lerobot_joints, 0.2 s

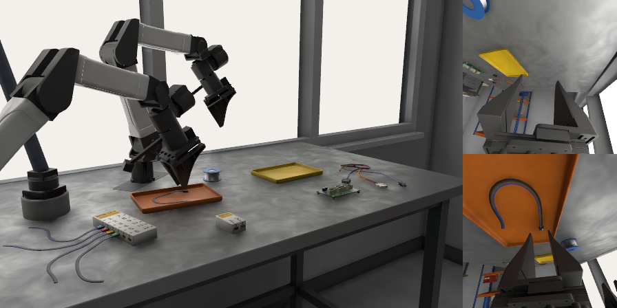R joints 73 48 58 47 97 15, 230 217 35, 25 40 -88, -83 56 2, 30. L joints -65 -16 115 56 71 -33, 205 531 145, 46 23 -86, -46 89 -1, 62. Camera 730 -677 336, -36 91 -22, 93 37 -1
{"right_j1.pos": 72.8, "right_j2.pos": 48.3, "right_j3.pos": 57.5, "right_j4.pos": 46.8, "right_j5.pos": 97.0, "right_j6.pos": 15.4, "right_grip.pos": 40, "left_j1.pos": -64.7, "left_j2.pos": -15.7, "left_j3.pos": 114.6, "left_j4.pos": 55.7, "left_j5.pos": 71.3, "left_j6.pos": -33.0, "left_grip.pos": 83}

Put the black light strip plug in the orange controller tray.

{"right_j1.pos": 72.9, "right_j2.pos": 45.7, "right_j3.pos": 56.2, "right_j4.pos": 51.4, "right_j5.pos": 97.2, "right_j6.pos": 15.9, "right_grip.pos": 40, "left_j1.pos": -64.7, "left_j2.pos": -15.7, "left_j3.pos": 114.6, "left_j4.pos": 55.7, "left_j5.pos": 71.3, "left_j6.pos": -33.0, "left_grip.pos": 83}
